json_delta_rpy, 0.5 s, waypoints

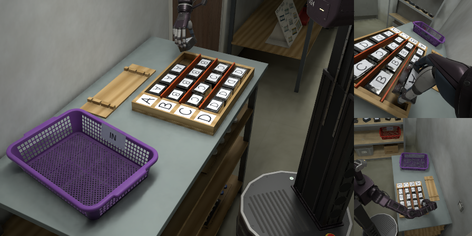R 426 -406 134, -19 18 -96, 66 75 1, 79, tips 13 -10 104, 18 82 106, 3 81 105, -11 80 102, -23 78 91. Base. Camera 865 1093 924, -20 -77 -61, -97 25 1

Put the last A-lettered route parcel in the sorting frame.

{"arm": {"position": {"x": 1.1, "y": -6.7, "z": -39.6}, "rotation": {"roll": -0.1, "pitch": -0.1, "yaw": 0.0}, "grip": 0.80, "thumb": {"thumb_x": -1.1, "thumb_y": 14.9, "thumb_z": 3.1}, "index": {"index_x": 0.7, "index_y": -5.8, "index_z": 0.9}, "middle": {"middle_x": 0.2, "middle_y": -7.8, "middle_z": -0.3}, "ring": {"ring_x": 0.0, "ring_y": -2.3, "ring_z": 0.2}, "little": {"little_x": -0.4, "little_y": 0.6, "little_z": -0.4}}, "base": {"forward": 0.1, "left": 0.3, "turn_left": 0.0}}
